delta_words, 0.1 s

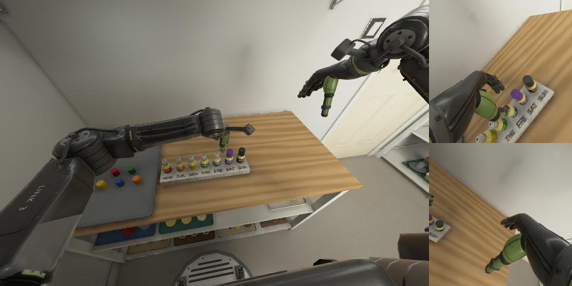R 317 240 418, 0 100 0, -15 0 99, 96, tips 15 -12 123, 21 106 124, 4 106 125, -13 107 122, -28 104 102. L 37 427 407, 6 100 1, -20 2 -98, 38, tips 15 -20 124, 23 -73 125, 6 -73 125, -10 -41 61, -22 -40 56. Base. Camera 1359, 0 71 70, 100 0 0

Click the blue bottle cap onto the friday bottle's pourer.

R left 1 tipaway 0 L left 51 up 2 near 10 tipaway 0 open 1t500501500i500500500m500500500r501502504l501500503 B500500500
